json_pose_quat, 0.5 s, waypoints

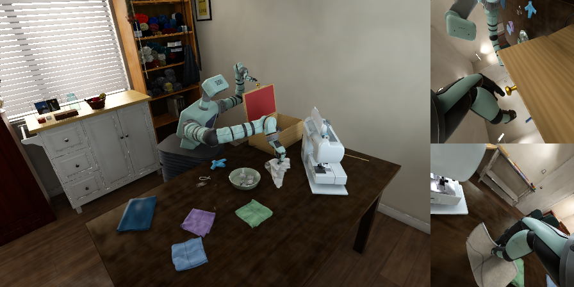R 704 -325 173, -1 1 -100, 73 -69 -1, 1, tips 13 27 105, 18 40 105, 3 41 105. L 404 335 413, 93 -8 -37, 4 99 -11, 22, tips 13 -15 104, 13 -63 105, 5 -37 62. Base. Camera 852 -1369 845, -38 80 -47, 92 39 -8
{"right": {"position": [0.704, -0.325, 0.173], "rotation": [0.005, -0.918, -0.396, 0.005], "gripper": 0.001, "thumb": [0.013, 0.027, 0.105], "index": [0.018, 0.040, 0.105], "middle": [0.003, 0.041, 0.105]}, "left": {"position": [0.404, 0.335, 0.413], "rotation": [0.560, -0.014, 0.826, -0.058], "gripper": 0.022, "thumb": [0.013, -0.015, 0.104], "index": [0.013, -0.063, 0.105], "middle": [0.005, -0.037, 0.062]}, "base": [0.000, 0.000, 0.000]}

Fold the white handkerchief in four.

{"right": {"position": [0.669, -0.252, 0.213], "rotation": [0.016, -0.904, -0.426, 0.012], "gripper": 0.000, "thumb": [0.014, 0.046, 0.098], "index": [0.016, 0.029, 0.100], "middle": [0.004, 0.037, 0.102]}}
